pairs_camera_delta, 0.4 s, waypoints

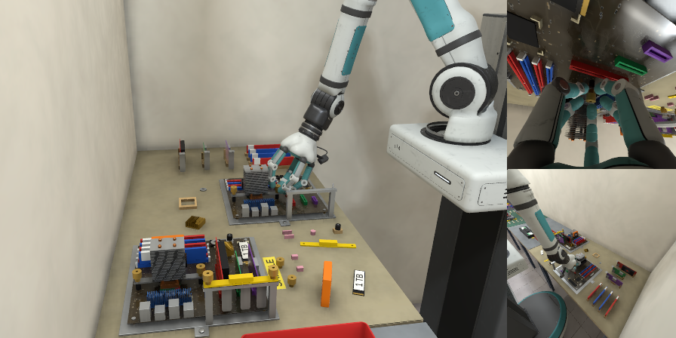R 68 44 1174, -49 87 10, -25 -3 -97, 28, tips 0 -21 146, 20 -6 146, 13 18 147, -13 18 146, -21 -7 147. Base. Camera 1332, 1 -93 -38

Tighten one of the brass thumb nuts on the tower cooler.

position x=+3 y=-6 z=-1 rotation rx=+11.9 ry=-21.1 rz=-2.7 grip=+5 thumb thumb_x=+0 thumb_y=+0 thumb_z=+0 index index_x=+0 index_y=+0 index_z=+0 middle middle_x=+0 middle_y=+0 middle_z=+0 ring ring_x=-5 ring_y=+6 ring_z=+3 little little_x=+1 little_y=+0 little_z=+0 | base forward=+0 left=+0 turn_left=+0.0
